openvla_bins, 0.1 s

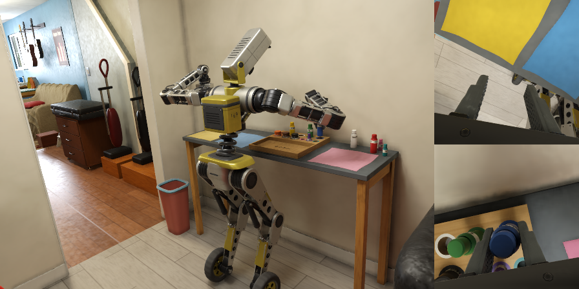R 592 -102 1869, 39 75 53, 69 15 -71, 31. L -71 -277 2127, 9 95 29, 85 8 -51, 50. Base. Camera 598, -9 -95 -29

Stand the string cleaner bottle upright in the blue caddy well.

128 129 128 128 128 128 61 128 128 128 128 128 128 116 128 128 128
